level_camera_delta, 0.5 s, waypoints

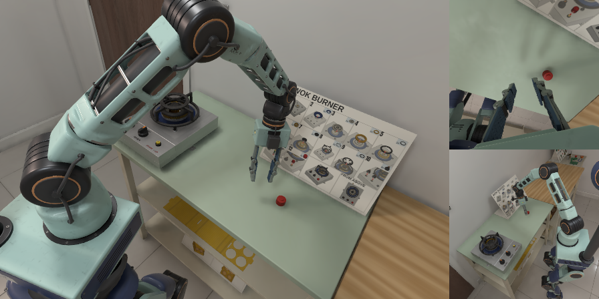R 167 637 579, -3 98 -19, 100 3 1, 44. Base. Camera 739, 5 68 73, 100 -7 0

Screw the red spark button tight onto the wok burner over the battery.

R574522467521460499500 B500500500
